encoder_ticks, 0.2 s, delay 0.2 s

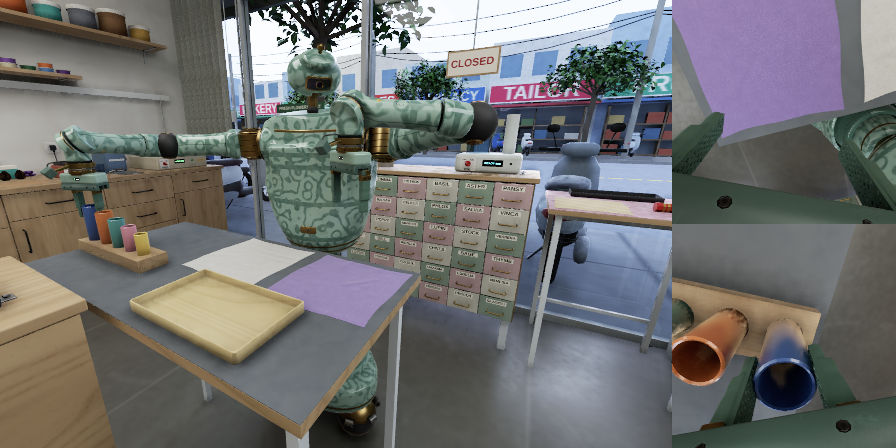R joints 93 76 -78 76 125 -117 25, 470 -572 118, -1 -2 -100, 24 -97 2, 46. L joints 116 57 -90 131 143 -114 72, 374 215 183, 0 -1 -100, -64 -77 1, 110. Torso joints 282. Base. Camera 1085 438 346, -90 -33 -28, -34 94 -1
3105,2910,1161,2913,3470,715,2334,46,3363,2691,1020,3534,3675,746,2872,110,282,0,0,2048

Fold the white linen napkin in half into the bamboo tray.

3105,2910,1161,2909,3474,713,2332,58,3364,2691,1020,3534,3675,746,2872,110,282,0,0,2048
